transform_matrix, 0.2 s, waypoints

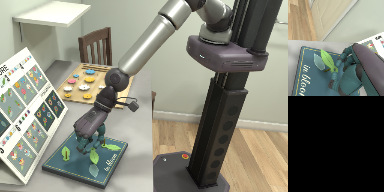R 652 340 885, -1 0 -100, 85 52 -1, 5, tips 18 32 107, 18 60 108, 6 44 64, -10 42 57, -22 42 51. Base. Camera 743 955 1429, -33 -82 -48, -94 31 11
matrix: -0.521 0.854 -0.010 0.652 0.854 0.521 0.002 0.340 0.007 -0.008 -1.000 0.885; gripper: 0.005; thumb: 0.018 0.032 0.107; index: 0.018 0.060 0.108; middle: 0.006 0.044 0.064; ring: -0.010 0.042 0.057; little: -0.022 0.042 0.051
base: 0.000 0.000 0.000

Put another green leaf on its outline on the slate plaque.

matrix: -0.522 0.853 -0.006 0.652 0.853 0.522 0.003 0.348 0.005 -0.004 -1.000 0.878; gripper: 0.000; thumb: 0.018 0.034 0.105; index: 0.019 0.055 0.105; middle: 0.006 0.044 0.065; little: -0.022 0.041 0.053
